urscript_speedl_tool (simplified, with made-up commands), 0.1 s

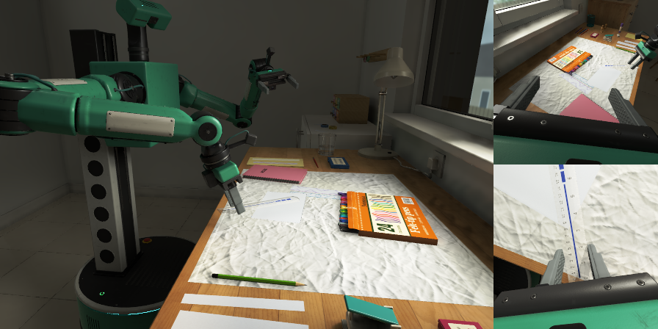R -26 313 743, 33 94 13, 40 -1 -92, 37. L 129 53 1241, 35 36 -86, -94 15 -32, 110. Camera 1102, 0 27 96, 100 0 0

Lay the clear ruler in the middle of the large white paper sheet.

right: speedl(in_tool([0.092, 0.026, 0.030, 0.25, 0.00, -0.61]), a=5)
right: rq_move(174)
left: speedl(in_tool([0.000, 0.000, 0.000, 0.00, 0.00, 0.00]), a=5)
left: rq_move(0)
